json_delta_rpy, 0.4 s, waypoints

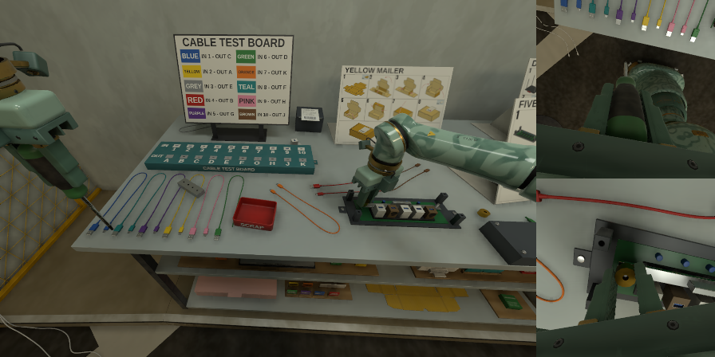R 566 -253 41, 0 0 -100, 44 -90 1, 21. L 383 322 271, 0 0 -100, -2 -100 0, 29. Base. Camera 172 4 475, 74 4 -68, 5 -100 0

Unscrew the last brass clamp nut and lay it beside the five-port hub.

{"right": {"position": {"x": -1.4, "y": -0.1, "z": 0.3}, "rotation": {"roll": -0.1, "pitch": 0.8, "yaw": 51.3}, "grip": 0.00}, "left": {"position": {"x": -0.4, "y": 0.0, "z": 0.4}, "grip": 0.17}, "base": {"forward": 0.0, "left": -0.1, "turn_left": 0.0}}
